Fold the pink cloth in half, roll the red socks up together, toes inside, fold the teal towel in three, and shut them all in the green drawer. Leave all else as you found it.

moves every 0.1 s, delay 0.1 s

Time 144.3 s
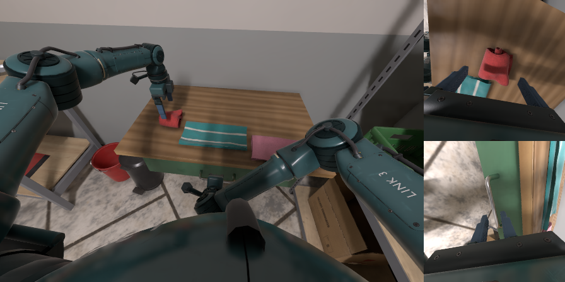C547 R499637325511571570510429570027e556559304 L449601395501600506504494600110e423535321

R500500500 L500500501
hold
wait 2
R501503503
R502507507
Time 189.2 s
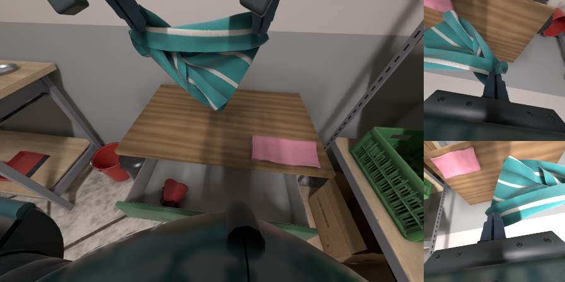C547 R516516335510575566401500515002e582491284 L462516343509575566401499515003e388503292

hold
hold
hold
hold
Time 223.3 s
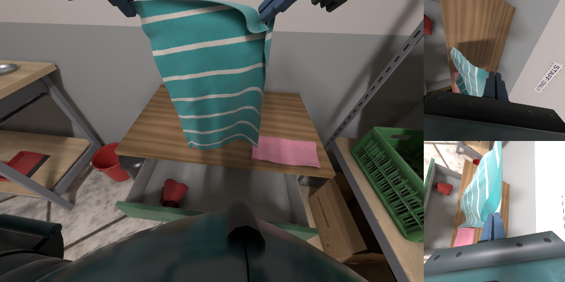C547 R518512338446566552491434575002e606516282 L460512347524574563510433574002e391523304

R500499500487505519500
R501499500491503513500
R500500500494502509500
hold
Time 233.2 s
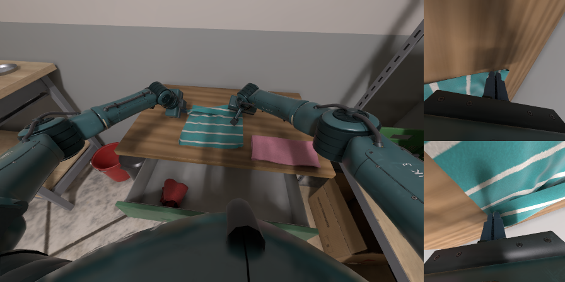C547 R526617403504579561402491518002e558553305 L465615405522579557511440579002e409564312

R498508492499496490500 L499510491496500501500
R499504496499498495500 L499505496498500500500
L500502499
hold
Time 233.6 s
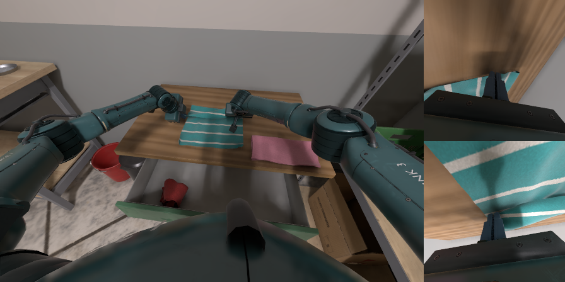C547 R525619400509579561401500515002e556553305 L464618403522581554511443581002e409565311

R500500499500500500500
hold
hold
R500500501500500500536 L500499500500500500536
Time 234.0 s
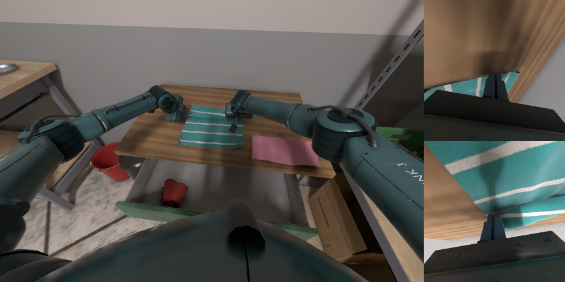C547 R525619400509579561401500515002e557553305 L464618403522581554511443581002e409565311

hold
L500500500
hold
hold
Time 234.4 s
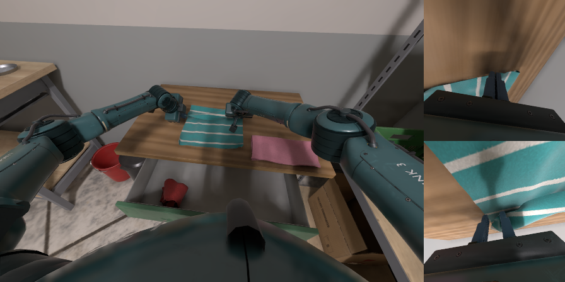C547 R525619400509579561401500515034e556553305 L464618403522581554511443581007e409565311

hold
hold
hold
hold
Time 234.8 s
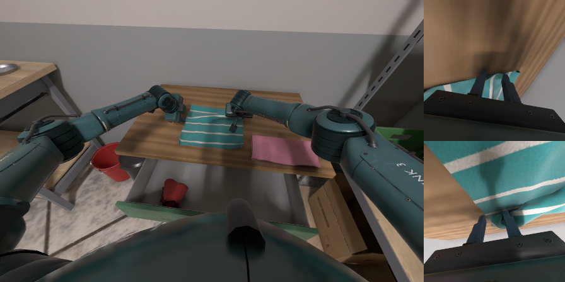C547 R525619400509579561401500515038e556553305 L464618403522581554511443581037e409565311

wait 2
R501500500 L500501499
R503500499 L500501498
R506499499 L500500497
R507497499 L499499495499500501500
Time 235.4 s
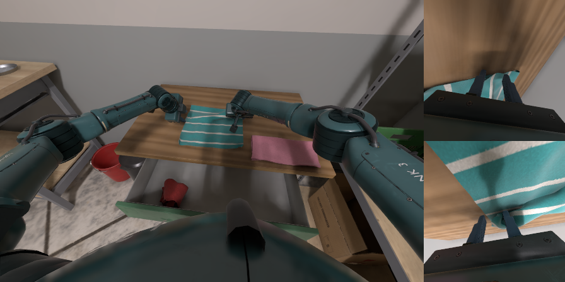C547 R527619400509579561401500515038e558552305 L464618402522581554512442581037e409565311

R506492497499500500500 L498494493497500501500
R507486495496501501500 L498488491495500502500
R505479491494503503500 L498481487491499503500
R503474486492506506500 L498477483489499504500
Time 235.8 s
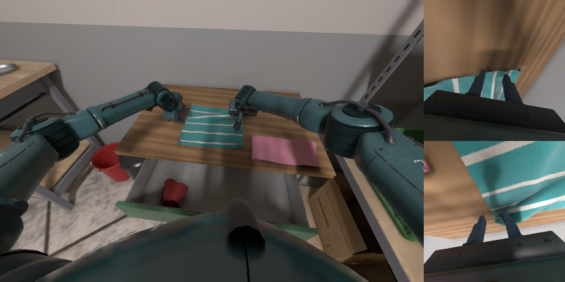C547 R529613398509582557401499516038e563548305 L463614398519586548513450585038e407562312

R499473480491514512500 L498472479488499504500
R495476474490522518500 L500473475488499504500
R492481469489529522500 L501476473489499504500e497484503
R491486466488533523500 L502481472490499504500e498486503
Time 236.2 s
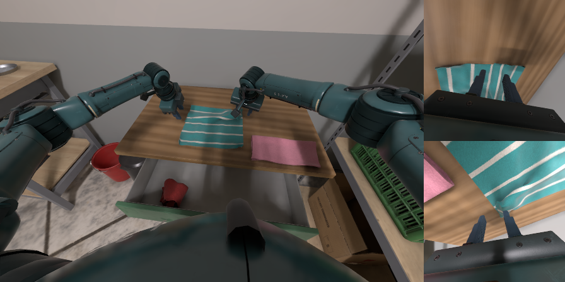C547 R528602387503590543413481545038e571542305 L463603388513593533514465593038e406555313

R490492465487536522500 L503488471489499505500e500490502
R490498466486537520500 L503495471489499505500e502495502
R490506466485537518500 L503503472489499504500e501497501
R490512466484537516500 L503509472489499504500e503503501
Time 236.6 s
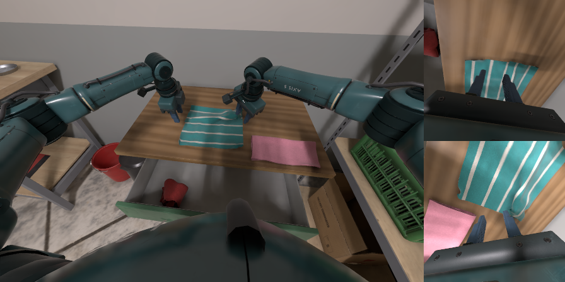C547 R524600373493597525457475587038e578542303 L464600375507598518514481597038e406552314

R490517467484536514500 L503515472490498504500e502505500
R492519470485534512500 L503519474491499504500
R494516477488526508500 L501516481493499503500
R496511485492517505500 L501511487495500501500
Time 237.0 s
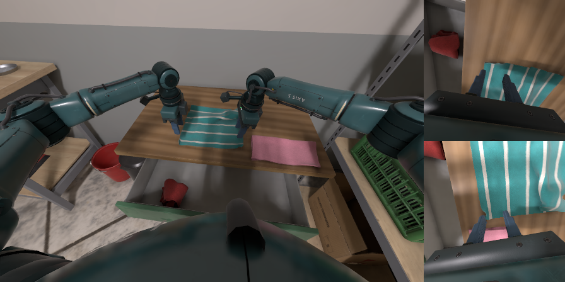C547 R521607360484598509506492599038e581548301 L465607365501600506513494599038e406555313

R497506492496508503500 L501506493
L500502498
hold
hold
R500504499 L500504500
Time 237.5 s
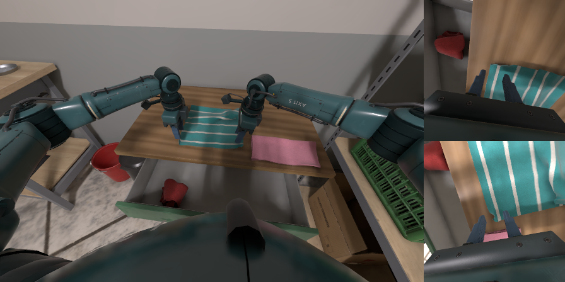C547 R520609358482598507513496599038e582549300 L466608363501600503513496599038e406555313

R500508497 L501510499500500501500
R500515494499501500500 L502517497
R500519492 L503521496
R500520493 L502521497500501500500
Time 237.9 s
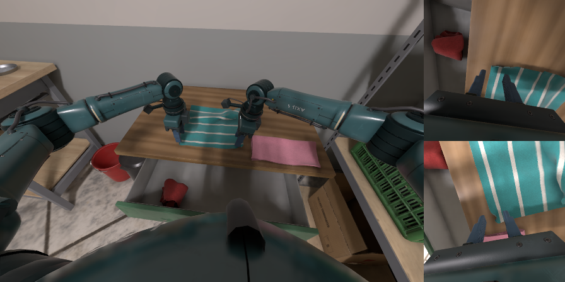C547 R520614356482598506514497599038e583552300 L466615362500600503513497599038e407558313

R500518495 L501519498
R500514498500501500500 L501515499
R500511499 L500512499
R500508500 L500508500
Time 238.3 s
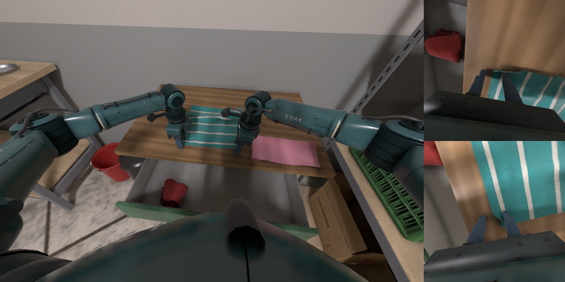C547 R520621354482598506515497599038e583555299 L467622362500600503514497599038e408561312

R500505500 L500505500
R500503501 L500503500
hold
hold
R500503502500500500462 L500502501499500500462
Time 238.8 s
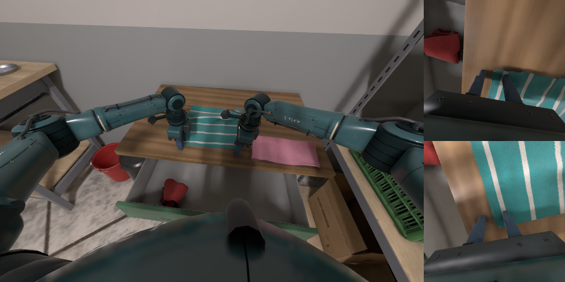C547 R520621355482598506515497599038e582555299 L467623362500600504514496599038e408562312

R501503504 L500502504
R501503506 L501502506
R501503505 L501502506
R501503505 L500502505
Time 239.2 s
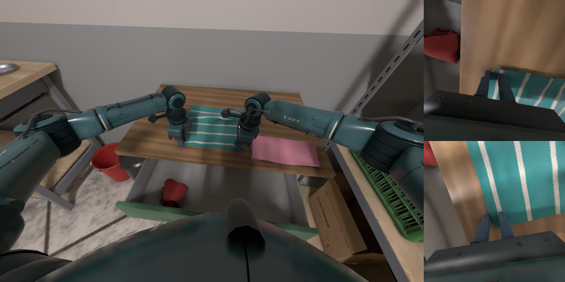C547 R520621357482598506515496599013e581555300 L467622364500600503514497599011e410562313

R501503507 L500503506
R501503506 L500503505
L500503503
hold
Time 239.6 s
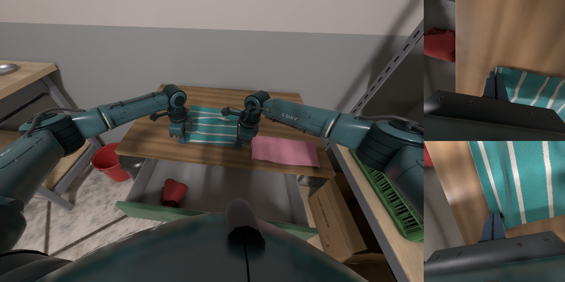C547 R520621359482598506515497599002e580555300 L467622366500600503514497599002e411562314

hold
hold
R500498502 L498497502500500499500
R499491504500500500500 L496490505500500498500
R496479506502500501500 L495477507501500496500
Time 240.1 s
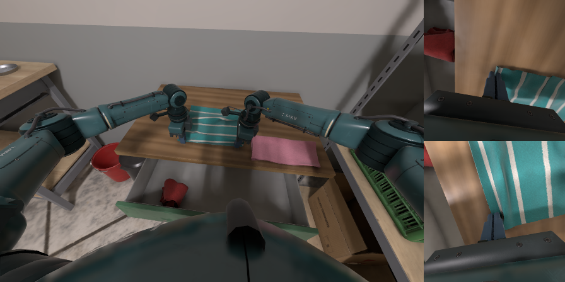C547 R520621359482598506515497599002e579555300 L467621366501600503514497599002e410561313

R495468506503499502500 L494466507502500495500
R495459503505499501500 L494457505505500496500
R496452501506500500500 L496451502507501497500
R498446497508500499500 L497446497508501498500
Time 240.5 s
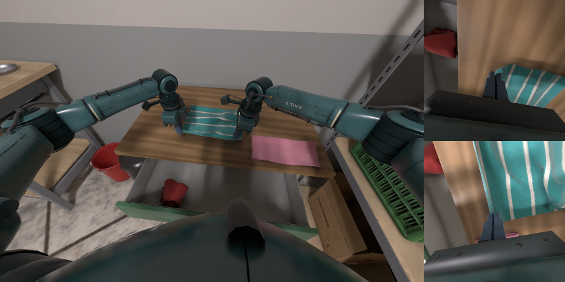C547 R518606361480597512514491599002e582547300 L465606368507599509514490599002e404555312

R498444494509500499500 L498443494509500498500e486477497
R498443493509500499500 L499442493510499499500e486476496
R498443492509500498500 L499443492510500499500
R498444490510500498500 L499445489510500499500
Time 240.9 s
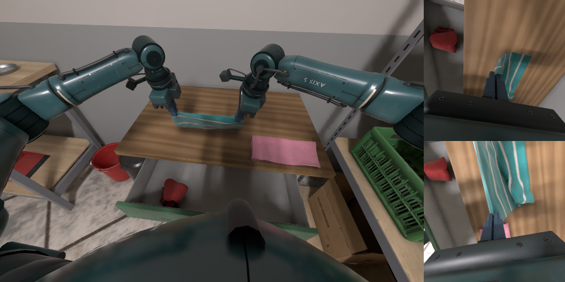C547 R517581358481595525514477596002e587535299 L464581366510597523514476596002e398545310

R498445487510500498500 L498445486510500499500
R497445484510499498500 L498445484510500498500
R496445482510500498500 L497446483510500498500
R496445482511500499500 L497446482511500499500
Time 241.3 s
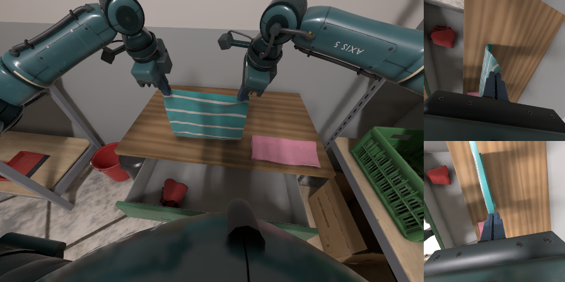C547 R516557352484590540513462591002e590522296 L463557360513592537513461591002e394537308

R496447482511500499500 L497447482511500499500e495477495
R497450482510500498500 L498451482510500499500e495476494
R497456483508500498500 L498457482508500499500e493473491
R496462484507499499500 L498463483508500499500e494477491
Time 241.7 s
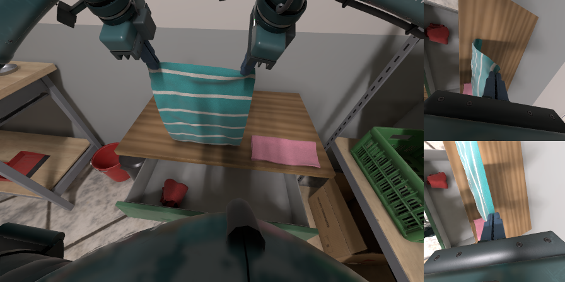C547 R515535344486583554512447584002e590511292 L462535352514585551512447584002e392526306

R497466484507499499500 L498466484507500498500e494479490
R497471484507500499500 L498471485506500499500e494481490
R497473485506500499500 L498473486506500499500e497483492
R498480489504500499500 L498480489505500499500e497488493
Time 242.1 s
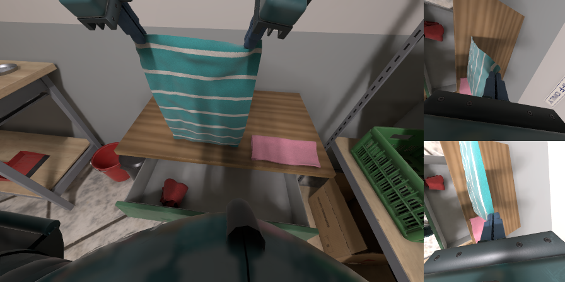C547 R514521337487577562511439578002e590504289 L461520344515579560511439578002e390518302

R499487493503500500500 L499487493e497491494
R499494497 L499495497501500500500
L500498499
hold
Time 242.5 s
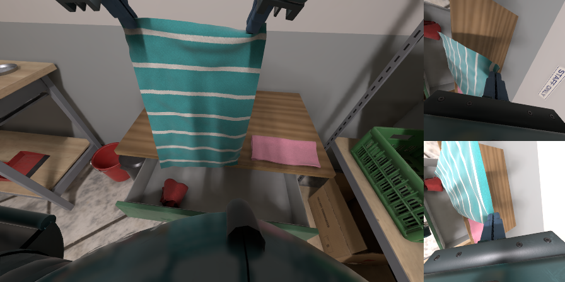C547 R513516334487575565511436576002e589502288 L461516342516576562511436576002e389516300

hold
hold
hold
hold
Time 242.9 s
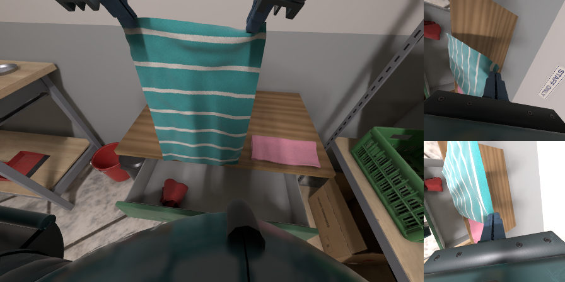C547 R513516334487575565511436576002e589502288 L461515342516576562511436576002e389516300

hold
hold
hold
hold
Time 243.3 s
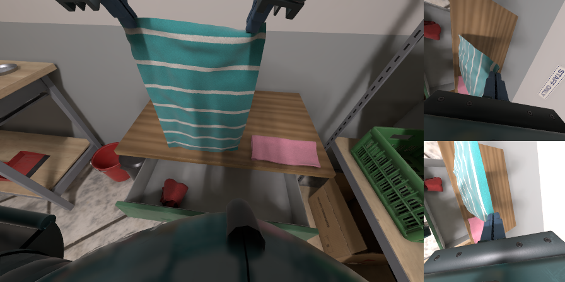C547 R513516334487575565511436576002e589502288 L461515342516576562511436576002e389516300

hold
hold
hold
hold
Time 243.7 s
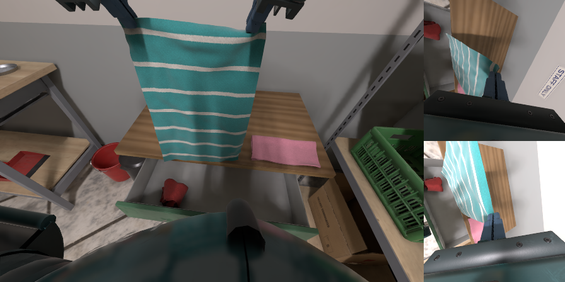C547 R513516334487575565511436576002e589502288 L461516342516576562511436576002e389516300

hold
hold
hold
hold
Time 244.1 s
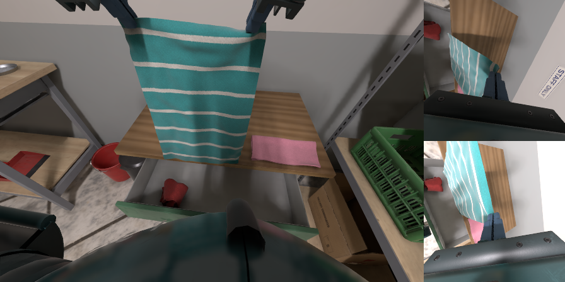C547 R513516334487575565511436576002e589502288 L461516342516576562511436576002e389516300

hold
hold
hold
hold
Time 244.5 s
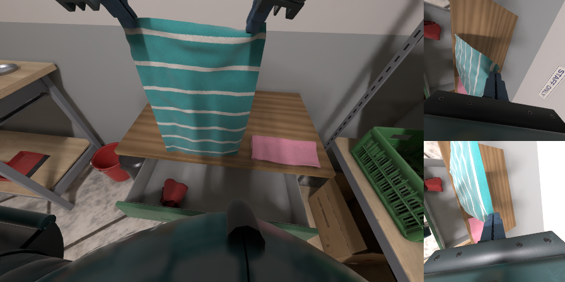C547 R513516334487575565511436576002e589502288 L461516342516576562511436576002e389516300

hold
hold
hold
hold
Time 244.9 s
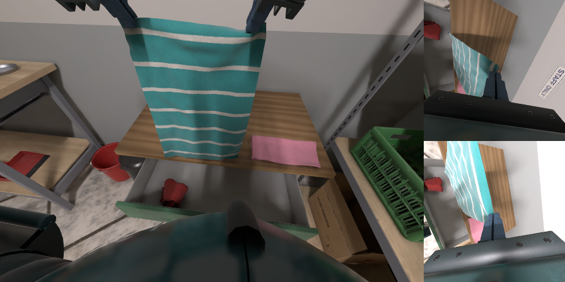C547 R513516334487575565511436576002e589502288 L461516342516576562511436576002e389516300

hold
hold
hold
hold
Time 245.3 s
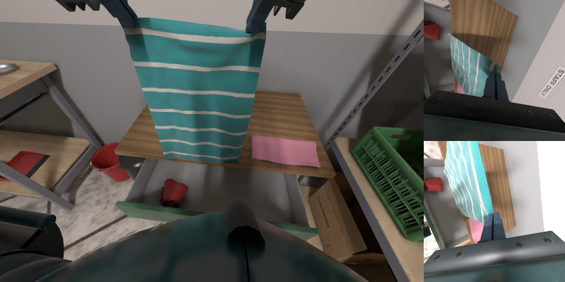C547 R513516334487575565511436576002e589502288 L461516342516576562511436576002e389516300

hold
hold
hold
hold
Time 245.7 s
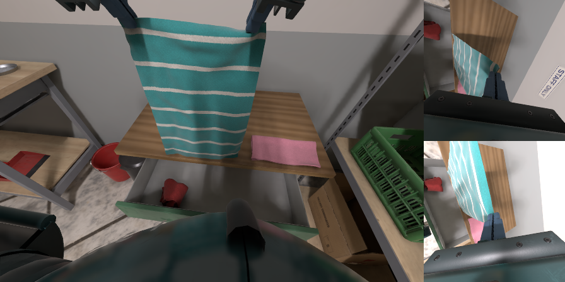C547 R513516334487575565511436576002e589502288 L461516342516576562511436576002e389516300

hold
hold
hold
hold
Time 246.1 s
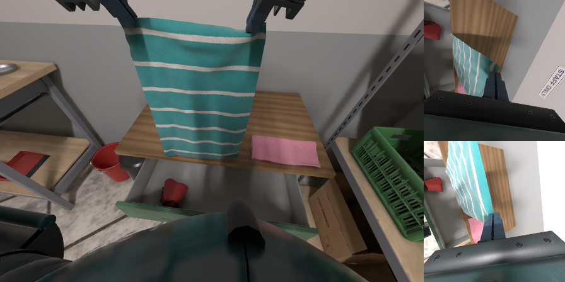C547 R513516334487575565511436576002e589502288 L461516342516576562511436576002e389516300

hold
hold
hold
R501503503 L500503503
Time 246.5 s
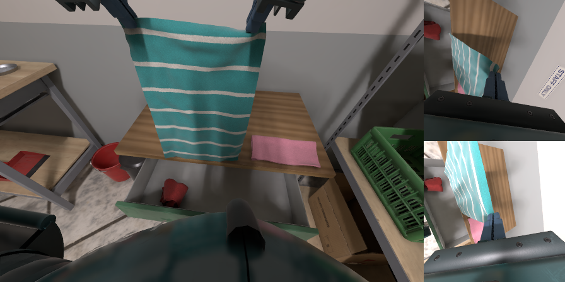C547 R513516334487575565511436576002e589502288 L461516342516576562511436576002e389516300

R502507507501500499500 L501507507501500500500
R504512512502500499500 L502512513502501500500
R504516516502500500500 L502516518
R505518520502500500500 L502518521502500499500
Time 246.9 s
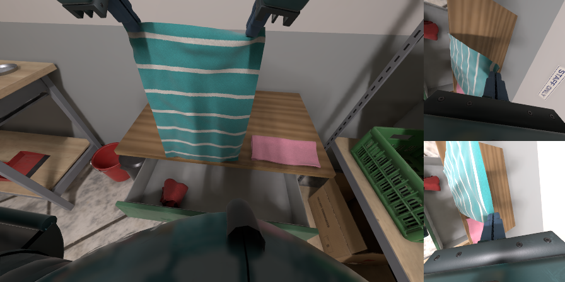C547 R514519338487574566510435575002e591505289 L461519346516575564512435575002e389519301

R506518523503500500500 L503517524502500499500
R506517527 L503516528503500500500
R506516531502500500500 L504515531503500500500
R505516533503500499500 L505515533
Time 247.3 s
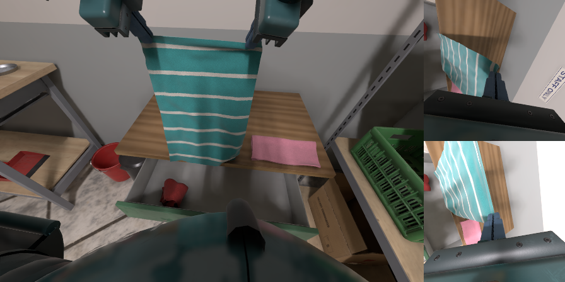C547 R516527349487572568511433573002e592511291 L463527357517573566511432573002e390523303

R506517534503500499500 L505517534503500499500
R506522535503501499500 L505522535504500499500e505510506
R506526535504501499500 L505526535504500499500e505512506
R506531535504500499500 L505530535504500499500e506515507
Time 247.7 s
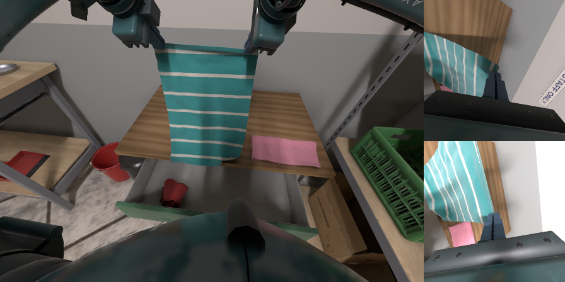C547 R518535364488570571510430570002e590517294 L465535372517571569511429570002e392528306

R507534535504500500500 L505533535504500499500e507514507
R506534534504500500500 L505534534504500500500e509515508
R506534534504500499500 L505534534504500500500e508517507
R506535534504500499500 L505534535504500499500
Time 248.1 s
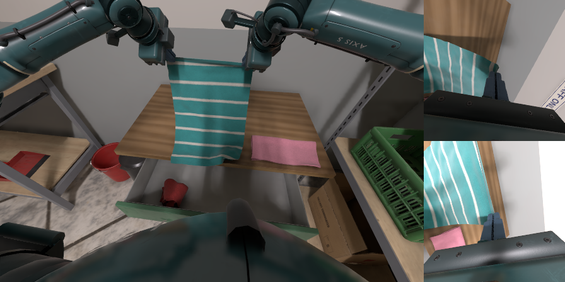C547 R521550379488566574510426567002e589526297 L467550387518567572511426566002e396535309

R506535534505500499500 L504534535505500499500
R506534534506500499500 L504534534505499499500
R507534533506500499500 L505534533506499499500
R507535533506500499500 L505535533506500499500
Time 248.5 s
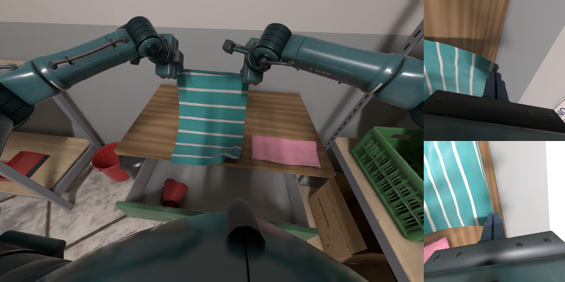C547 R523564393489561579509422562002e584536300 L469564401519562576509422562002e402543313

R506534533506500499500 L504535533506500499500
R505534529506500499500 L503535530505499499500
R505532524505500499500 L502533525504499499500
R504530518 L502531518503500499500
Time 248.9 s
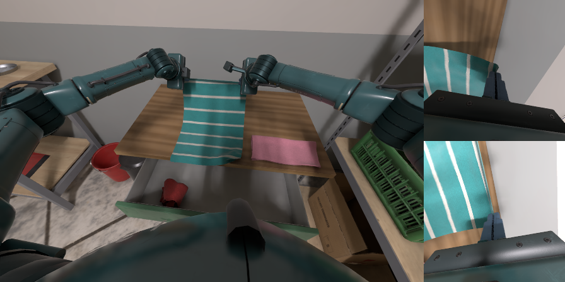C547 R525579406489554583508417555002e577545303 L472579415519556581509417555002e409551316

R503528513 L501528512
R502521507 L500521508
R502513504 L499514505
R502506502501501500500 L500506502
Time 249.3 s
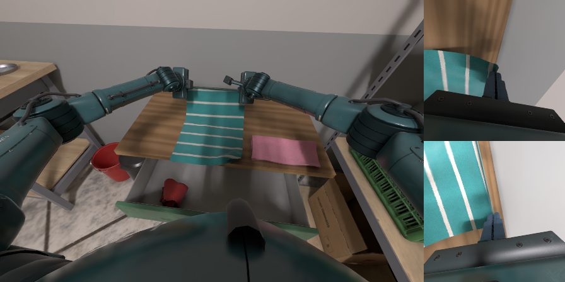C547 R526590411489553584508416554002e572550303 L472590420520554582508416554002e413555316

L499502500
hold
hold
hold
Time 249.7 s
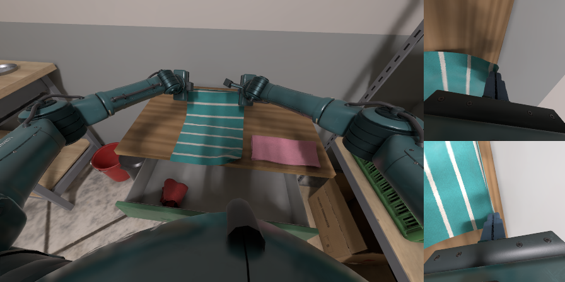C547 R526591412490553584508416554002e572551303 L472591420520554582508416554002e414556316

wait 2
R501495501 L499495501501499500500
R501489502501500499500e500490502 L499490502
R501481504502500499500e500488502 L499482504502499500500
R501476505502501500500 L499476505503499500500
R502472505502501500500 L499472505503500500500e498486502
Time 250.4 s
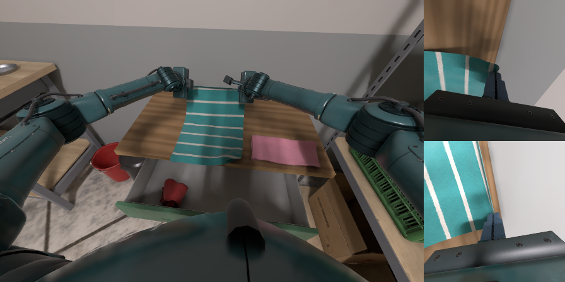C547 R526586413490551585507415552002e572547304 L472586421519552583507415552002e413553317

R501471504503500499500 L499472504503500500500
R501471503 L499472502
R501473502501501500500 L499473501502499500500
R501474501501501500500 L499474501
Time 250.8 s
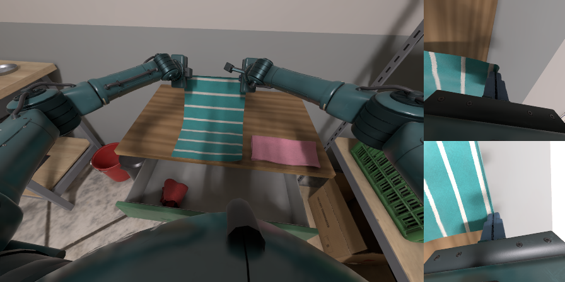C547 R526574414490549587507413550002e573541304 L472574422519549585507413549002e413548317

R501477500 L499477500
R501482500501500500500 L499483500
R501488500 L500489500
L500494501501500500500
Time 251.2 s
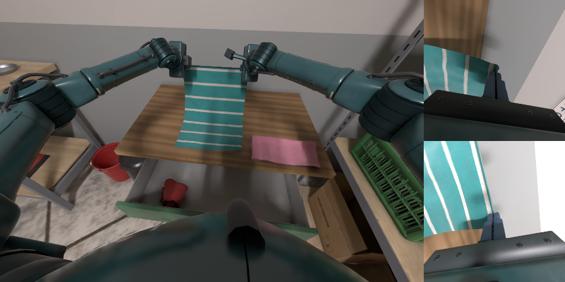C547 R526566414490548587507413548002e573538304 L472566422519549585507413548002e413545318

R501498500
L499500500
hold
hold
